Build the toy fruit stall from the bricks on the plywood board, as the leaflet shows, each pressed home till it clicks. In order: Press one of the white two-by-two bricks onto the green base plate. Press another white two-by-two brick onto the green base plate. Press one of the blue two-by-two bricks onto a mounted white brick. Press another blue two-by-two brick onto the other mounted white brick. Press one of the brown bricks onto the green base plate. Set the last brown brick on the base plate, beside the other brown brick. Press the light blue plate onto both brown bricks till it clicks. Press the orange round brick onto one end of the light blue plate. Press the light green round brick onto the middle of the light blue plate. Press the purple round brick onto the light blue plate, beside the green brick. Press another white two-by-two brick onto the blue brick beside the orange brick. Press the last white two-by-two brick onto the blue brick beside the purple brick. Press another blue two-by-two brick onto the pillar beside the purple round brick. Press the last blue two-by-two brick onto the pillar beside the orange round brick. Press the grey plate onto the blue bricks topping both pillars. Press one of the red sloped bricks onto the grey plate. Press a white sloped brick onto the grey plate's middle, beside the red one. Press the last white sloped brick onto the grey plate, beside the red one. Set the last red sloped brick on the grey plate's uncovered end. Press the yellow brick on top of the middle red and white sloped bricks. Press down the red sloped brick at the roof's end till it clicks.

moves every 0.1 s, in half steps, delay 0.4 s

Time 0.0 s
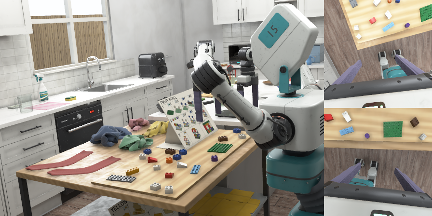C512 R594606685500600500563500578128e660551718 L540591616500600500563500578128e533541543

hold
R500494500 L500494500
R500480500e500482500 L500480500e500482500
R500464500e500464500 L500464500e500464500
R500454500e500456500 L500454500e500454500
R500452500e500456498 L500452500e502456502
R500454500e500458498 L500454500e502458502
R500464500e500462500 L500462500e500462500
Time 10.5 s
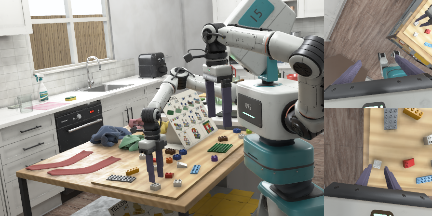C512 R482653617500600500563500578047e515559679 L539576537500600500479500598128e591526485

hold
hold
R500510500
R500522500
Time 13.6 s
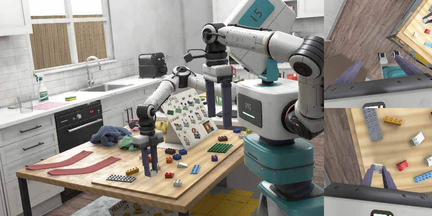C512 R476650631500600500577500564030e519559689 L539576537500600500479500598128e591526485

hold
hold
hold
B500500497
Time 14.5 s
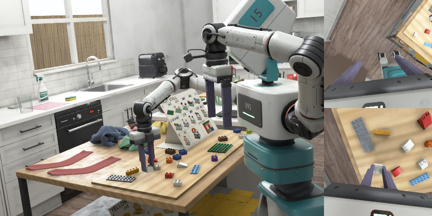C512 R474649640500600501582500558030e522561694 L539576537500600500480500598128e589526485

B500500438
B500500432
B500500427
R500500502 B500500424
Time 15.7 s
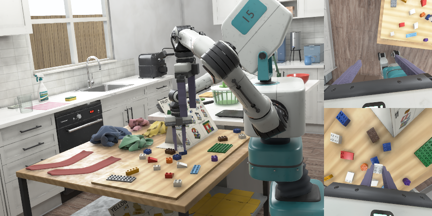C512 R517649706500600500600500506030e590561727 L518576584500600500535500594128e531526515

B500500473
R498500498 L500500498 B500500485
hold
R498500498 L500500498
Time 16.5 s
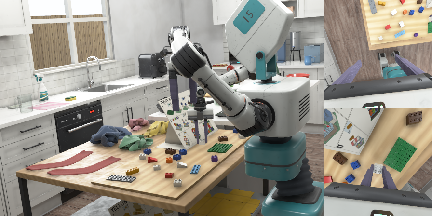C512 R540650722500600500599500486030e612561728 L517576603500600500553500585128e518526530

R540494534500516500500
R560498550500522500500
R573504560500524498500e574526516
R569508557500524498500
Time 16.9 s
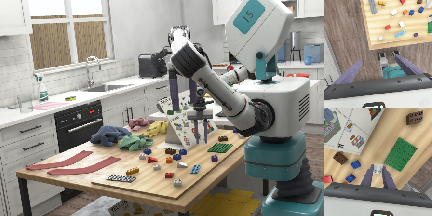C512 R542649723500600500599500484030e614561729 L517576603500600500553500585128e518526530

R558512546500520498500
R549516541502518500500
R547522539502518500500
R538528532500516500500e534528502
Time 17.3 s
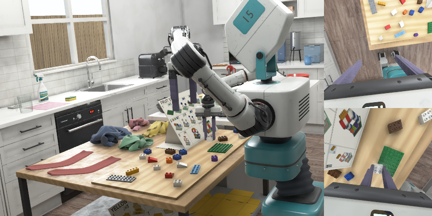C512 R556650735500600499594500467030e629565732 L517576603500600500553500585128e518526530

R527528523500512500500
R514516513
hold
hold
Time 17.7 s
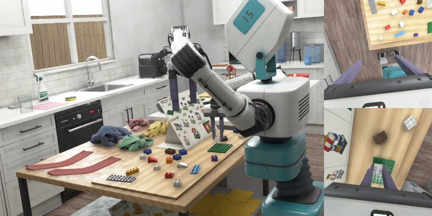C512 R565654743500600500589500455030e638570732 L517576603500600500553500585128e518526530

hold
hold
R498504498
R498508498
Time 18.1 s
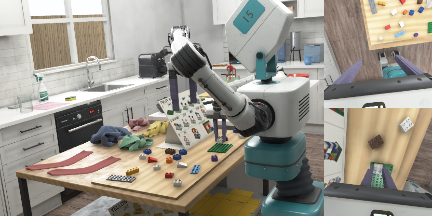C512 R567656744500600500588500453030e639571732 L517576603500600500553500585128e518526530

R498512500
R500512500
R500508500
R500504500500502500500
hold
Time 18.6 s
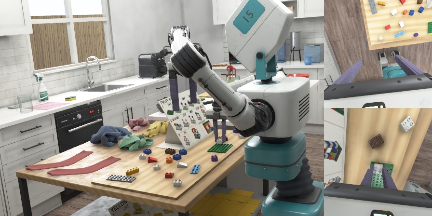C512 R567657744500600500588500453030e639572732 L517576603500600500553500585128e518526530

hold
hold
R504504504
R507504505
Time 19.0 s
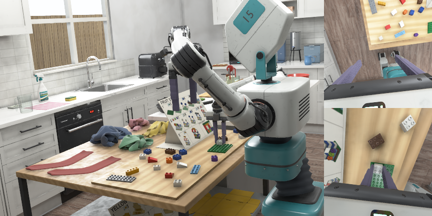C512 R567658744500600500588500452030e638572732 L517576602500600500553500585128e518526530

hold
R502504504
R502508502
R500512502
R500516502
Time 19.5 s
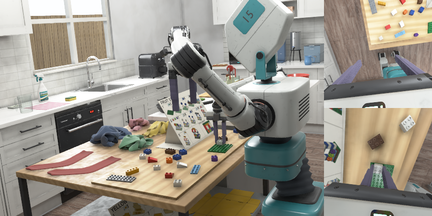C512 R567659745500600500588500452030e639572732 L517576603500600500553500585128e518526530

R500518500
R500522500
R500520500
R500512500
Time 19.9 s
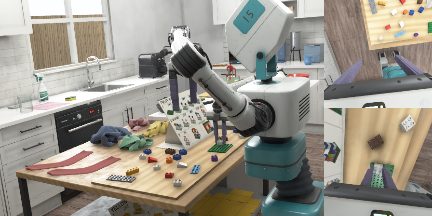C512 R567659745500600500588500452030e639572732 L517576602500600500553500585128e518526530

R500504500
R500502500
hold
hold
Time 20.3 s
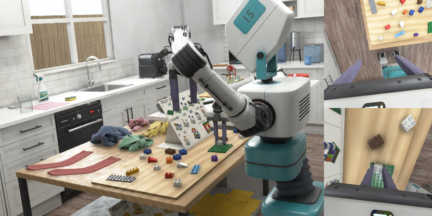C512 R567659745500600500588500452030e639573732 L517576602500600500553500585128e518526530

R498502500500500498510
R498502500500500498507
hold
R500500500500500500500
R500486500
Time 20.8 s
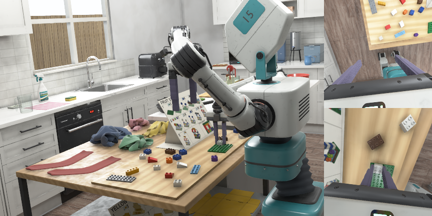C512 R567659745500600500588500452030e638572732 L517576603500600500553500585128e518526530

R500464500
R509458507500494502500
R524470517500482500500
R539484528500472500505
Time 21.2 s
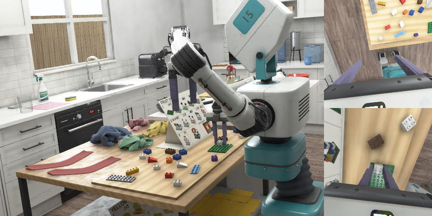C512 R567659745501600500588499452037e638572732 L517576603500600500553500585128e518526530

R546488537500466500500
R551490540500464500508
R553492540500464498500
R553496540500464498500
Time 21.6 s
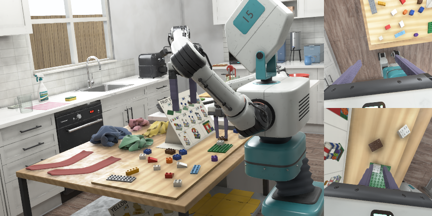C512 R572652748500600500593500463037e644572732 L517576603500600500553500585128e518526530

R553500540500462500500
R553504540500464500500
R553506538500464500500
R553510538502464498503
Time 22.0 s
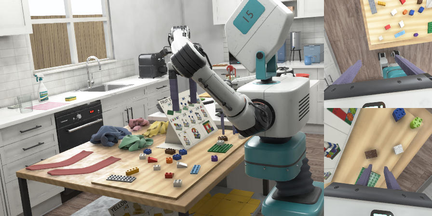C512 R583650757500600500599500490045e653575730 L517576603500600500553500585128e518526530

R551514539502464498500
R542516533500470500500
R529518523500478500500
R517514512500486500500
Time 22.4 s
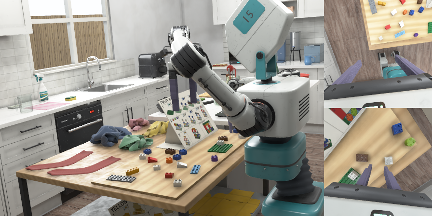C512 R595651765500600500598500517045e659578728 L517576603500600500553500585128e518526530

R507506505
hold
hold
hold
